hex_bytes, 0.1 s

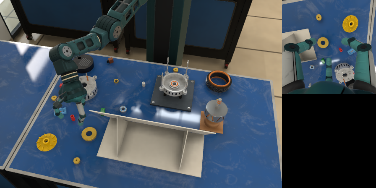R -266 829 567, -12 97 -23, -63 10 77, 79, tips 0 -48 152, 41 24 153, -42 24 153. Base. Camera 981, -1 78 63, 100 1 0

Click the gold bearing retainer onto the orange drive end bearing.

7B07E080879C76E98476B800800800800800800800800800800800800
